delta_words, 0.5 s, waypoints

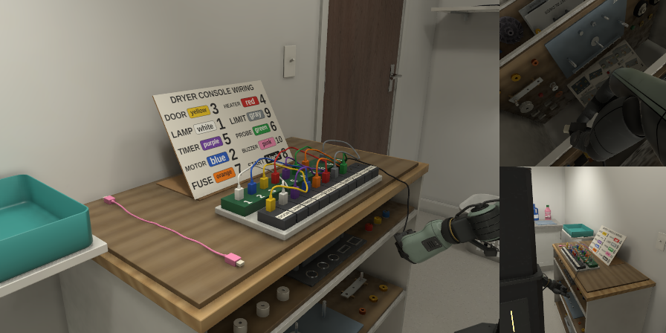R 446 575 1042, -7 28 96, -79 56 -23, 2, tips 20 42 148, 21 73 149, 9 53 77, -13 51 68. Base. Camera 1267, 0 32 95, 100 0 0

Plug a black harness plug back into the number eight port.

R right 6 up 52 near 53 tipnear 17 cw 10 tipright 11 close 2t504530487i506469486m500501499r500500499 B500500500
